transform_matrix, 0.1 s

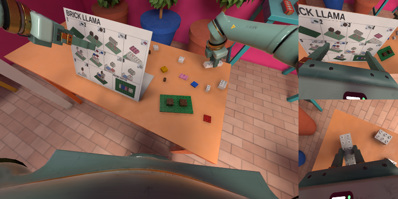R 683 -311 59, 13 -41 -90, -97 -26 -1, 31. L 520 273 251, 61 -35 -71, -51 -86 0, 110. Base. Camera 205 6 453, 47 4 -88, 9 -100 0
right matrix: 0.230 -0.965 0.125 0.683 -0.872 -0.262 -0.413 -0.311 0.432 -0.014 -0.902 0.059; gripper: 0.031
left matrix: 0.613 -0.505 0.607 0.520 -0.361 -0.863 -0.354 0.273 0.703 -0.002 -0.711 0.251; gripper: 0.110
base: 0.000 0.000 0.000

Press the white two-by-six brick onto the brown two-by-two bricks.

right matrix: 0.455 -0.860 0.230 0.661 -0.779 -0.510 -0.365 -0.292 0.431 -0.013 -0.902 0.064; gripper: 0.020
left matrix: 0.613 -0.505 0.608 0.520 -0.361 -0.863 -0.353 0.273 0.703 -0.003 -0.712 0.251
